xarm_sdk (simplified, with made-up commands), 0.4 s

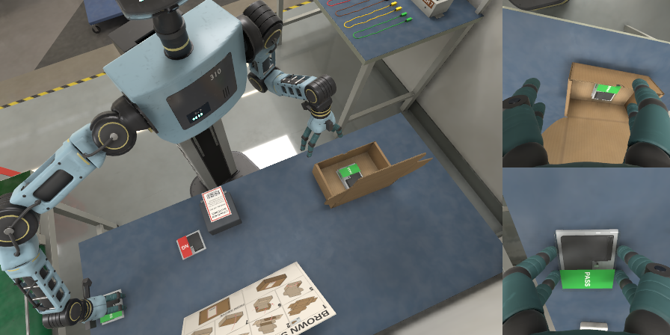R 233 -646 815, 0 0 -100, 41 91 0, 73, tips 19 -43 131, 19 46 131, -19 46 131, -19 -43 131. L 341 254 967, 27 -3 -96, 18 98 1, 112, tips 19 66 132, 19 -66 131, -19 -66 131, -19 66 131. Base. Camera 553 -191 1811, -33 22 -92, 67 74 -7
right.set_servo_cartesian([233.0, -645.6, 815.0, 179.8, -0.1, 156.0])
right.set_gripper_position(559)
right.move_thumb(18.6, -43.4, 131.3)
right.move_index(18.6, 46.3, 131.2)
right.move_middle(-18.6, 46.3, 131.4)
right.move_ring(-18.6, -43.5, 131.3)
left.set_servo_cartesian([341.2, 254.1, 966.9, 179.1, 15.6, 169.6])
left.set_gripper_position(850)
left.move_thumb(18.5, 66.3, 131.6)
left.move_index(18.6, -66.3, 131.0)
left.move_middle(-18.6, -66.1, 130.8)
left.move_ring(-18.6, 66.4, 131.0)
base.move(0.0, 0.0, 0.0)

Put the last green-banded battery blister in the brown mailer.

right.set_servo_cartesian([233.8, -642.9, 833.0, 179.8, -0.1, 156.0])
right.set_gripper_position(430)
right.move_thumb(18.6, -33.4, 130.3)
right.move_index(18.6, 31.3, 130.7)
right.move_middle(-18.6, 31.3, 130.8)
right.move_ring(-18.6, -28.5, 130.3)
left.set_servo_cartesian([341.3, 254.0, 966.9, 179.1, 15.6, 169.6])
left.move_index(18.6, -66.2, 131.1)
left.move_middle(-18.6, -65.7, 130.7)
left.move_ring(-18.6, 66.3, 131.1)
